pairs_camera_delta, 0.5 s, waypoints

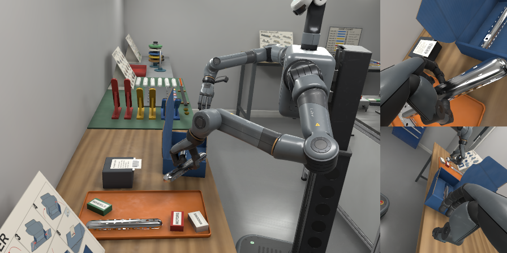R 89 -91 1689, -9 97 24, -22 22 -95, 35, tips 17 21 124, 26 72 125, 6 72 124, -15 72 121. L -16 151 1170, 9 94 32, 89 7 -45, 18, tips 16 -22 108, 26 -67 109, 6 -45 64, -13 -42 57. Base. Camera 693, 5 -93 -37

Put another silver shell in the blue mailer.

R: position x=+0 y=+0 z=+0 rotation rx=+0.1 ry=+0.1 rz=+0.1 thumb thumb_x=+0 thumb_y=+0 thumb_z=+0 index index_x=+0 index_y=+1 index_z=+0 middle middle_x=+0 middle_y=+0 middle_z=+0 ring ring_x=+0 ring_y=+1 ring_z=+0 | L: position x=+31 y=-72 z=+180 rotation rx=+2.0 ry=-23.0 rz=-3.9 grip=-15 thumb thumb_x=+2 thumb_y=-5 thumb_z=-3 index index_x=-1 index_y=+11 index_z=-5 middle middle_x=+0 middle_y=+0 middle_z=+0 ring ring_x=+0 ring_y=-1 ring_z=-1 | base forward=+0 left=+0 turn_left=+0.0
